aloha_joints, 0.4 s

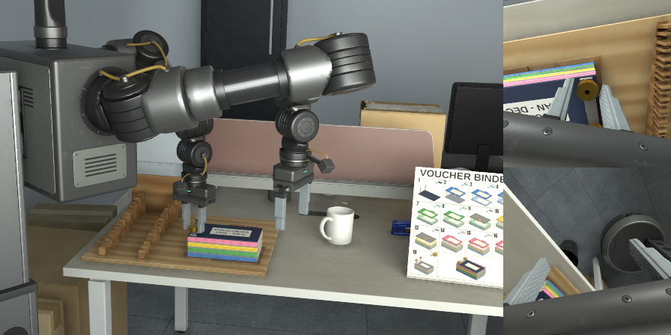R joints 113 49 -121 125 -70 5 56, 432 -331 994, 0 0 -100, -96 -29 0, 110. L joints 98 -2 -134 96 -45 3 -159, 475 58 848, 0 0 -100, -26 96 0, 36. Torso joints 779. Base. Camera -626 -1259 1489, 68 68 -27, 71 -70 3
[1.708, -0.027, -2.337, 1.680, -0.792, 0.061, -2.769, 0.33, 1.970, 0.850, -2.113, 2.176, -1.229, 0.083, 0.974, 1.00, 0.779, 0.000, 0.000, 0.000]

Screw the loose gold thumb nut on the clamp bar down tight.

[1.633, 0.035, -2.197, 1.664, -0.943, 0.009, -2.005, 0.33, 1.969, 0.850, -2.114, 2.176, -1.229, 0.082, 0.974, 1.00, 0.779, 0.000, 0.000, 0.000]
